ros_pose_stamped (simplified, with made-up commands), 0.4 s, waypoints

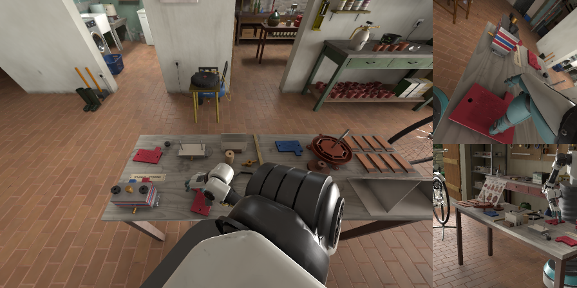R 292 -237 40, 0 0 -100, 93 38 0, 96, tips 15 -12 123, 24 106 124, 6 106 125, -10 40 66, -21 39 59. Base. Head -50 49. Camera 40 -64 729, 42 -51 -75, -77 -64 0
pose: {position: {x: 0.2915, y: -0.2365, z: 0.0401}, orientation: {x: -0.558, y: -0.830, z: -0.002, w: 0.001}}
gripper: {position: 0.0960}
thumb: {thumb_x: 0.0153, thumb_y: -0.0123, thumb_z: 0.1230}
index: {index_x: 0.0239, index_y: 0.1059, index_z: 0.1242}
middle: {middle_x: 0.0061, middle_y: 0.1064, middle_z: 0.1254}
ring: {ring_x: -0.0096, ring_y: 0.0402, ring_z: 0.0657}
little: {little_x: -0.0213, little_y: 0.0385, little_z: 0.0592}
base: {forward: 0.0000, left: 0.0000, turn_left: 0.000}
head: {pan: -0.877, tilt: 0.850}

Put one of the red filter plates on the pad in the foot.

pose: {position: {x: 0.2650, y: -0.2409, z: 0.0403}, orientation: {x: -0.554, y: -0.833, z: -0.002, w: 0.001}}
thumb: {thumb_x: 0.0153, thumb_y: -0.0125, thumb_z: 0.1236}
index: {index_x: 0.0238, index_y: 0.1057, index_z: 0.1239}
middle: {middle_x: 0.0061, middle_y: 0.1067, middle_z: 0.1252}
ring: {ring_x: -0.0097, ring_y: 0.0402, ring_z: 0.0658}
little: {little_x: -0.0206, little_y: 0.0387, little_z: 0.0585}
head: {pan: -0.876, tilt: 0.850}
